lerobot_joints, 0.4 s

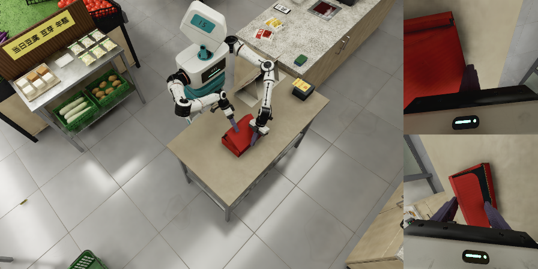R joints 117 26 -119 130 -116 68 43, 444 -87 148, 53 3 -85, -79 39 -48, 86. L joints 89 9 -105 62 107 -51 139, 588 -59 68, 14 -42 -90, 99 5 13, 0. Torso joints 358. Base. Camera 1042 -735 1664, -41 26 -88, 64 76 -8
{"right_j1.pos": 116.6, "right_j2.pos": 26.3, "right_j3.pos": -119.5, "right_j4.pos": 129.6, "right_j5.pos": -116.0, "right_j6.pos": 67.9, "right_j7.pos": 42.5, "right_grip.pos": 67, "left_j1.pos": 88.7, "left_j2.pos": 8.7, "left_j3.pos": -105.2, "left_j4.pos": 61.6, "left_j5.pos": 107.4, "left_j6.pos": -51.3, "left_j7.pos": 138.5, "left_grip.pos": 0, "t1.pos": 358.5, "forward.pos": 0.0, "left.pos": 0.0, "turn_left.pos": 0.0}

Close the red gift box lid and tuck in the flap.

{"right_j1.pos": 112.0, "right_j2.pos": 23.8, "right_j3.pos": -123.0, "right_j4.pos": 125.6, "right_j5.pos": -122.3, "right_j6.pos": 66.4, "right_j7.pos": 44.5, "right_grip.pos": 67, "left_j1.pos": 88.4, "left_j2.pos": 8.5, "left_j3.pos": -105.4, "left_j4.pos": 61.8, "left_j5.pos": 107.5, "left_j6.pos": -51.6, "left_j7.pos": 138.6, "left_grip.pos": 0, "t1.pos": 357.1, "forward.pos": 0.1, "left.pos": 0.0, "turn_left.pos": 0.0}
